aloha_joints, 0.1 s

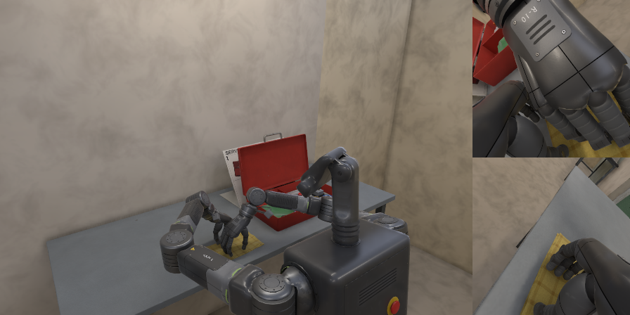R joints 81 23 -70 85 93 -71 -34, 505 14 23, 0 -1 -100, -1 100 -1, 48, tips 15 15 124, 21 79 125, 4 78 125, -13 79 121, -28 81 109. L joints 94 18 -87 60 115 -66 -54, 593 15 24, 0 0 -100, -2 100 0, 48, tips 15 -15 124, 21 -78 125, 4 -79 126, -12 -79 122, -28 -80 109. Torso joints 208. Base. Camera -371 593 782, 78 -52 -34, -56 -83 -1
[1.637, 0.316, -1.519, 1.044, 2.008, -1.148, -0.935, 0.50, 0.015, -0.015, 0.124, 0.021, -0.078, 0.125, 0.004, -0.079, 0.126, -0.012, -0.079, 0.122, -0.028, -0.080, 0.109, 1.415, 0.394, -1.214, 1.488, 1.627, -1.244, -0.590, 0.50, 0.015, 0.015, 0.124, 0.021, 0.079, 0.125, 0.004, 0.078, 0.125, -0.013, 0.079, 0.121, -0.028, 0.081, 0.109, 0.208, 0.000, 0.000, 0.000]

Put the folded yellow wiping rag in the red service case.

[1.632, 0.317, -1.519, 1.045, 2.006, -1.145, -0.937, 0.50, 0.015, -0.015, 0.124, 0.021, -0.079, 0.126, 0.004, -0.079, 0.126, -0.013, -0.079, 0.122, -0.028, -0.080, 0.109, 1.410, 0.394, -1.215, 1.489, 1.624, -1.240, -0.591, 0.51, 0.015, 0.015, 0.124, 0.021, 0.079, 0.125, 0.004, 0.078, 0.125, -0.013, 0.079, 0.121, -0.028, 0.081, 0.109, 0.208, 0.000, 0.000, 0.000]
